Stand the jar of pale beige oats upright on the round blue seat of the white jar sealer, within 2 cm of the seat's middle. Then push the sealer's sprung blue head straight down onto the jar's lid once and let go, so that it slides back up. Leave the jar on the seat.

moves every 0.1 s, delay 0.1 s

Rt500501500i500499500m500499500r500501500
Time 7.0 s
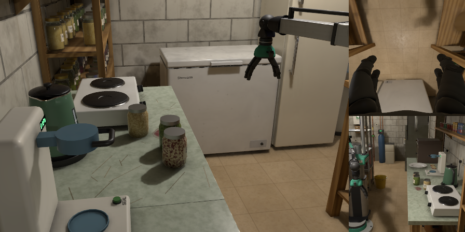C523 R605609635500600500401500486126t518426647i518574647m482574647r482426647e617547613

R496500497502499500500t500509500i500491500m500491500r500509500
R491500493505496501500t500512500i500488500m500488500r500512500
R484499487508493502500t500511500i500489500m500489500r500511500
R477498483511491502500t500507499i500491499m500491499r500509499
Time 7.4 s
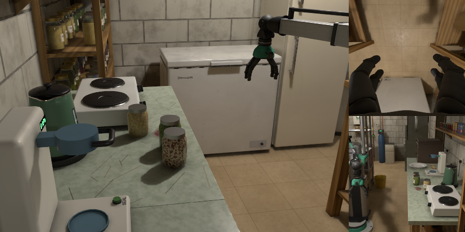C523 R602609633499600505402500481110t518437647i518563647m482563647r482437647e616547609

R472496479513490503500t500505500i500496500m500496500r500504500
R470495477513489504500t500504500i500497500m500497500r500503500
R469494476512489504500t500504502i500486501m500486501r500514501
R467493475512489505500t500499500i500498500m500498500r500502500
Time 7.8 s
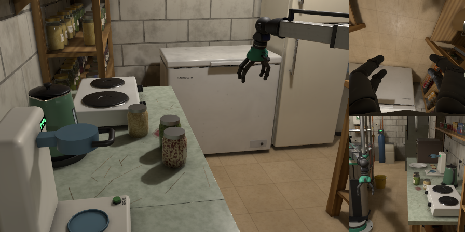C523 R590607624492597523406500466096t518444647i518556647m482556647r482444647e610547591

R465492473512488506500t500505500i500491500m500491500r500509500
R465491472511488506500t500500499i500506499m500506499r500494499
R464490471510488506500
R462489469509487506500
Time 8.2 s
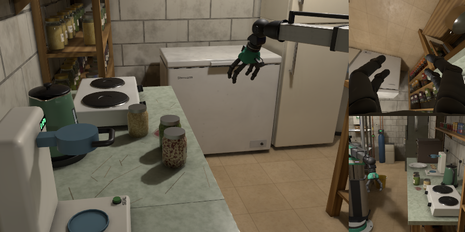C523 R573603612478590537414500450089t518446647i518551647m482551647r482449647e603547572

R462490468508487506500
R462491469507488506500
R462491468506488506500
R463491468505488505500
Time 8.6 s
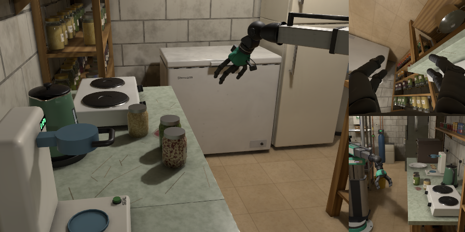C523 R556598598463583542425500434095t518445647i518555647m482555647r482445646e597547556

R463492468504488505500
R463492468504488505500
R463492467503488504500
R464493466503488504500
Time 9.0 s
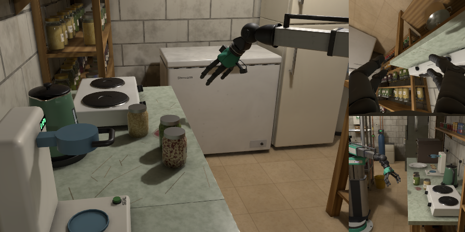C523 R539595583450577539438500421095t518445647i518555646m482555646r482445646e590547544

R463494466502488504500
R463494466502489504500
R464494467502489504500
R464494466501488504500
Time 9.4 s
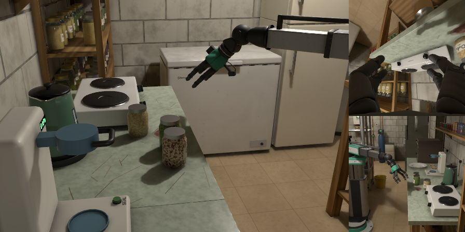C523 R522592567439573533453501412095t518445647i518555646m482555646r482444646e581547534

R464495466501488503500
R464495466501489503500
R464495465500488503500
R464495466500488503500
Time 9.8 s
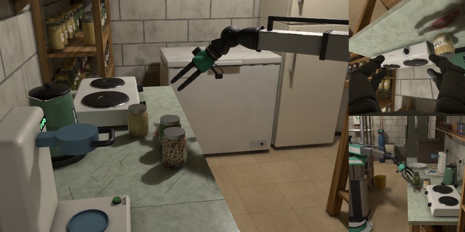C523 R505590552431569522470500405095t518445647i518555646m482555646r482444646e570547526

R464494466501488503500
R465494466501488503500
R467495467500489503500
R468496469500490503500
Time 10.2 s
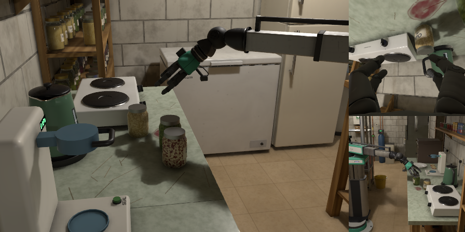C523 R489587536425566510487501401095t518445647i518555646m482555646r482444646e559547519

R473496473500491503500
R479497479499492503500
R485498485499495502500
R491499491500497501500
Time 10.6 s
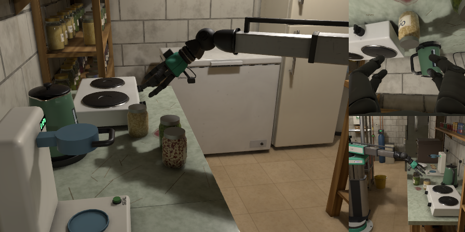C523 R478586525422563500500500400095t518445647i518555646m482555646r482444646e549547514

R496499495
R499499499
hold
hold
hold
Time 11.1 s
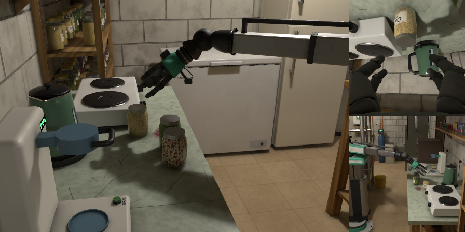C523 R476586523422562499502500400095t518445647i518555646m482555646r482444646e547547513

R500502500
R500507500e499506500
R500513500e500513500
R500520500e499518500
R500525500e498521500
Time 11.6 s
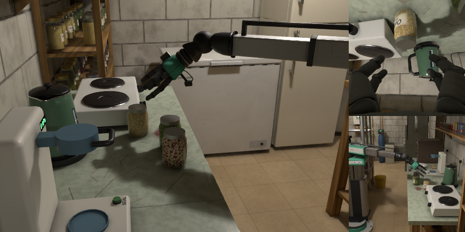C523 R476589523422562499502500400095t518445647i518555646m482555646r482444646e547550513

R500528500e497522500
R500527500e497521501
R500526500e498521500
R500526500e499521500
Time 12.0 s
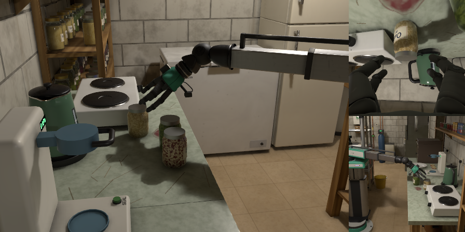C523 R476600523423564499502500400095t518445647i518555646m482555646r482444646e546560513

R500524500e500521500
R500525500e500521500
R500524500e500521500
R500524500e500521500
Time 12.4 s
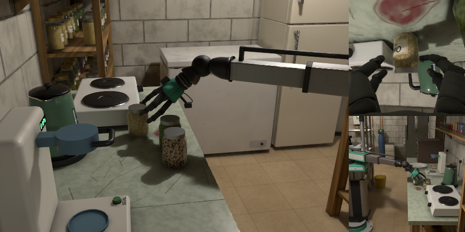C523 R476610523423564499502500400095t518445647i518555646m482555646r482444646e546570513

R500523500e500521500
R500520500e502521500
R500513500e502516500
R500505500
